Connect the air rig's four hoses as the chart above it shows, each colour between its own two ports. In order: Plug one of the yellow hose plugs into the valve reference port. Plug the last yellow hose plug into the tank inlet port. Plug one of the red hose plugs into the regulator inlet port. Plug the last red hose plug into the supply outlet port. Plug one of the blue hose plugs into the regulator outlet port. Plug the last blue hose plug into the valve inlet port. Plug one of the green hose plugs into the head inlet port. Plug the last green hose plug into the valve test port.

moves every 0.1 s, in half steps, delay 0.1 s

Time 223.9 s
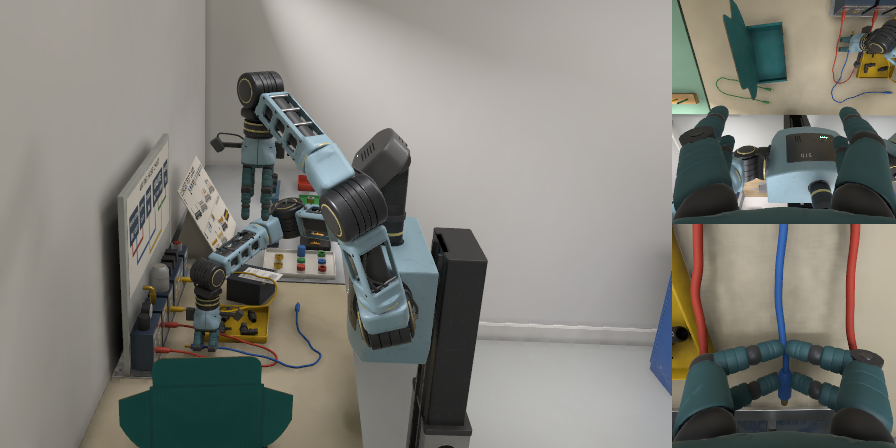C520 R431747674499600500502500400000t519493609i519509609m481512608r481490608e480675731 L468618598500600500497500600112t519566631i519434631m481434631r481566631e513601549

R458472476500494498500e469486464
R461486481
R474496488
hold
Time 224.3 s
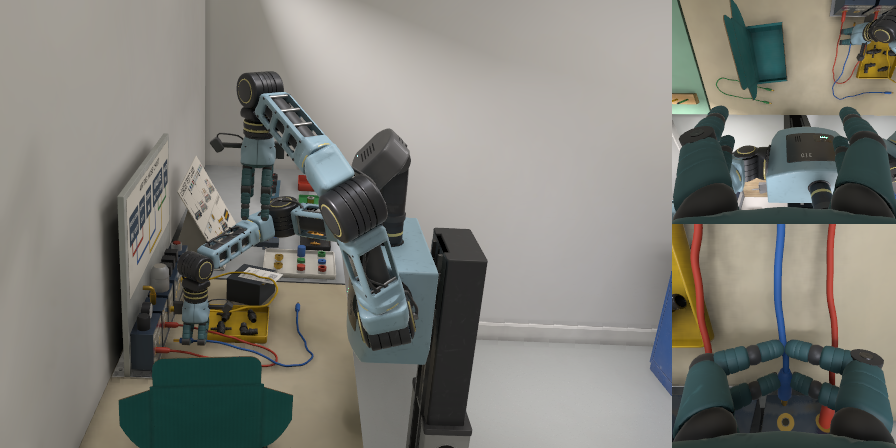C520 R425743670501600500505500400000t519493609i519509609m481512608r481490608e475673726 L467618598500600500497500600112t519566631i519434631m481434631r481566631e513602549

hold
R502498500
hold
hold
hold
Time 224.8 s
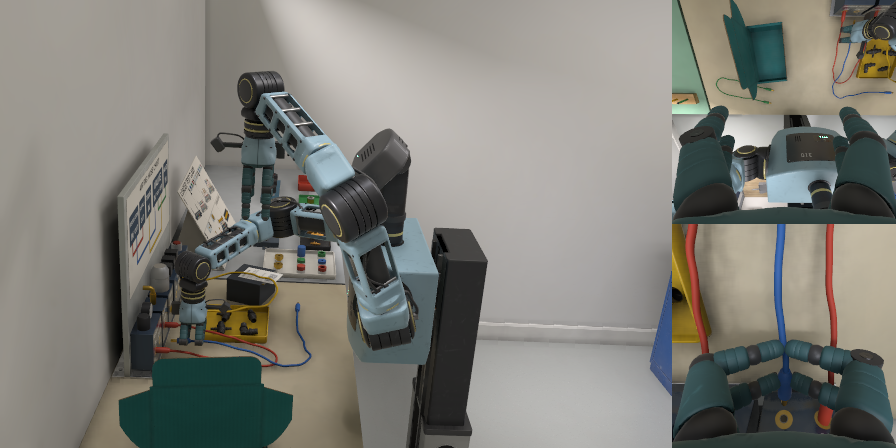C520 R424743670500600500505500400000t519493609i519508609m481512608r481490608e474672725 L468618598500600500497500600112t519566631i519434631m481434631r481566631e513602549

hold
R502500500
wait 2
R502498500
R496498501
R486496499
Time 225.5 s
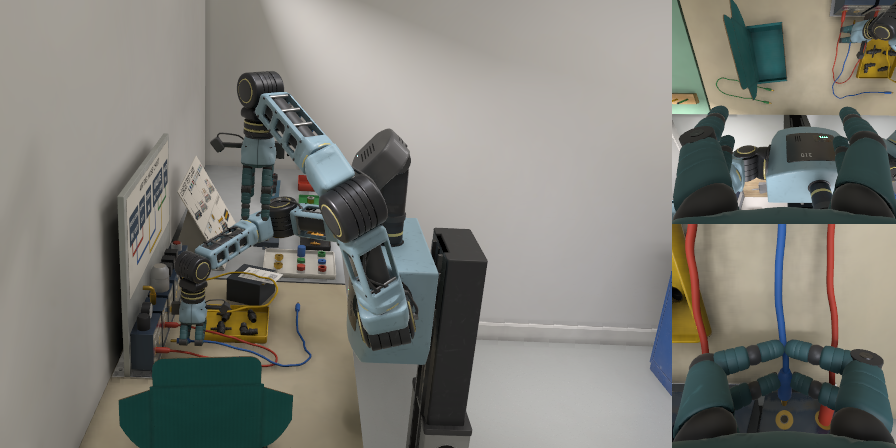C520 R424743670500600500505500400000t519493609i519508609m481512608r481490608e475672725 L468618598500600500497500600112t519566631i519434631m481434631r481566631e513602549

R478496499
R472498498
R474498498
R478498497
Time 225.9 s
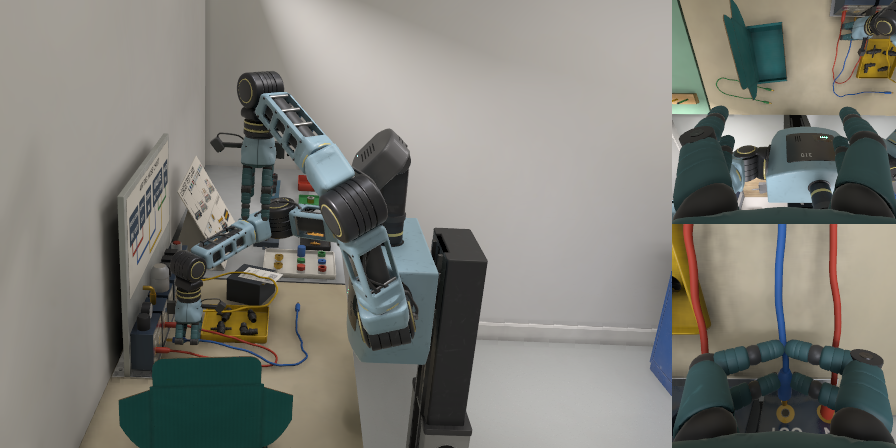C520 R420743670500600500505500400000t519493609i519508609m481512608r481490608e473673723 L468618598500600500497500600112t519566631i519434631m481434631r481566631e513602549

R482498498
R484498499
R484500499
R482500498
